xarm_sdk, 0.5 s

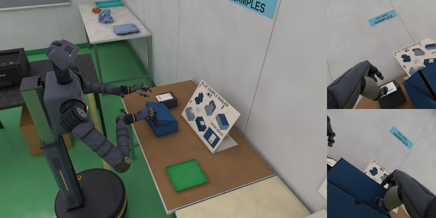R 524 -15 129, 77 7 -63, 63 6 78, 18, tips 15 24 124, 15 71 125, 7 44 69, -10 41 61, -21 40 56. L 558 230 139, 76 -29 -58, -61 -5 -79, 11, tips 15 -29 125, 15 -65 125, 6 -44 74, -10 -40 66, -21 -39 60. Base. Camera 202 -1211 1131, 24 76 -61, 95 -31 0
right.set_servo_cartesian([523.7, -15.1, 129.1, 129.0, 0.1, 95.0])
right.set_gripper_position(161)
right.move_thumb(14.7, 24.4, 124.3)
right.move_index(14.7, 71.2, 125.4)
right.move_middle(6.7, 43.8, 69.1)
right.move_ring(-9.8, 40.7, 61.4)
right.move_little(-21.5, 39.9, 55.7)
left.set_servo_cartesian([558.0, 230.5, 139.1, -126.3, -12.3, -101.7])
left.set_gripper_position(96)
left.move_thumb(14.7, -28.7, 124.5)
left.move_index(15.4, -65.2, 125.4)
left.move_middle(6.1, -43.8, 74.2)
left.move_ring(-9.6, -39.8, 65.9)
left.move_little(-21.4, -39.2, 59.5)
base.move(0.0, 0.0, 0.0)

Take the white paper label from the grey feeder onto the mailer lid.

right.set_servo_cartesian([523.4, -17.0, 128.3, 134.1, 0.4, 98.2])
right.set_gripper_position(172)
right.move_thumb(14.5, 23.3, 124.2)
right.move_index(14.8, 72.2, 125.4)
right.move_middle(6.7, 43.8, 68.8)
right.move_ring(-9.8, 40.7, 62.0)
right.move_little(-21.2, 39.9, 55.7)
left.set_servo_cartesian([574.7, 232.1, 117.1, -121.5, -11.0, -102.7])
left.set_gripper_position(94)
left.move_thumb(14.8, -28.8, 124.6)
left.move_index(14.8, -65.8, 125.5)
left.move_middle(6.3, -43.6, 74.2)
left.move_ring(-9.6, -39.9, 65.7)
left.move_little(-21.1, -39.3, 59.5)
